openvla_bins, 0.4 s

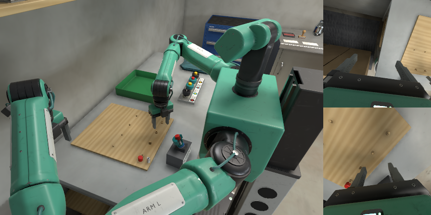R -4 82 1009, -1 79 61, 89 -28 37, 62. L -335 133 625, -3 80 60, 35 -55 75, 110. Camera 767, 2 -80 -60

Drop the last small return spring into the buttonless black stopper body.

104 171 70 129 94 104 143 128 128 128 128 128 128 255
